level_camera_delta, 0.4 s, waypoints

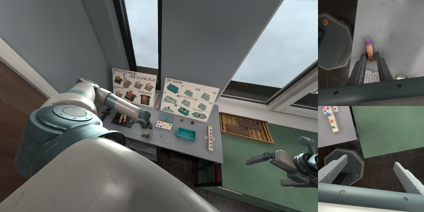R 487 571 59, 1 100 1, 82 0 -58, 128. L -92 801 335, 0 100 0, -7 0 100, 27. Base. Head 35 52. Camera 815, 0 79 61, 100 0 0

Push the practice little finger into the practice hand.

R500500500499500501500 L500497500500499500473 B500500500
